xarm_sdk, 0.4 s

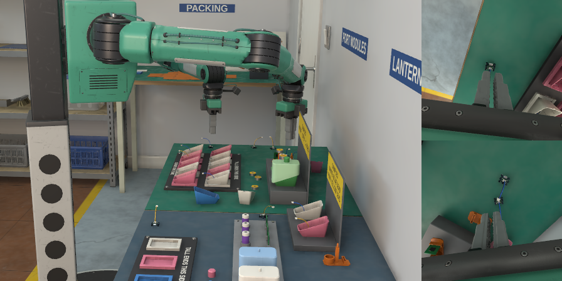R 667 -94 891, -1 1 -100, 88 47 0, 6. L 451 123 868, 0 0 -100, -10 -99 0, 7. Base. Camera -44 -1805 1382, 24 93 -27, 97 -24 1
right.set_servo_cartesian([667.3, -93.7, 891.3, -180.0, -0.7, 117.8])
right.set_gripper_position(44)
left.set_servo_cartesian([450.9, 123.3, 868.3, 179.9, 0.2, -5.8])
left.set_gripper_position(51)
base.move(0.0, 0.0, 0.0)

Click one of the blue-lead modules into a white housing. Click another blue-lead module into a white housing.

right.set_servo_cartesian([682.5, -90.4, 871.0, -180.3, -0.4, 116.0])
right.set_gripper_position(61)
left.set_servo_cartesian([450.5, 123.2, 868.6, 180.0, 0.2, -5.8])
left.set_gripper_position(64)
base.move(0.1, 0.0, 0.0)
